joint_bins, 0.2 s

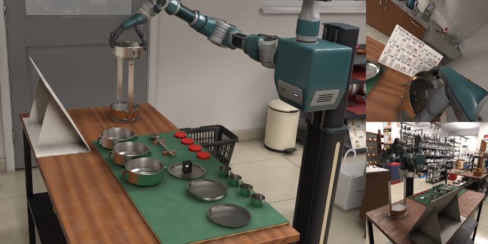R joints 73 88 -46 89 79 -77 12, 496 -539 332, 5 -2 -100, 97 -22 6, 96, tips 15 -19 119, 21 113 120, 4 114 121, -13 111 120, -28 106 101. Torso joints 655. Base. Camera 1129 1317 737, -41 -85 -34, -91 41 5

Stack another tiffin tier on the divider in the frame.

127 129 130 108 121 129 124 255 128 128 128 128 128 128 128 128 128 128 128 128 128 128 128 128 128 128 128
